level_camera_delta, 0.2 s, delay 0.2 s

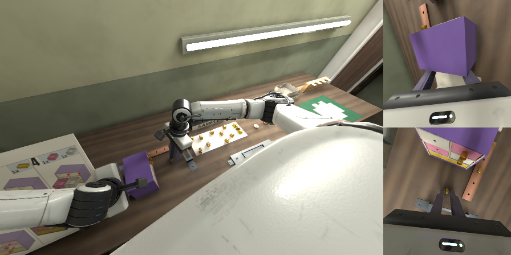R -82 533 272, -19 97 -15, -61 0 80, 21. L -251 504 171, -22 85 47, 36 52 -77, 70. Base. Camera 551, 0 76 65, 100 0 0

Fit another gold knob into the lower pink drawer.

R503503500500501499479 L500500500 B500500500
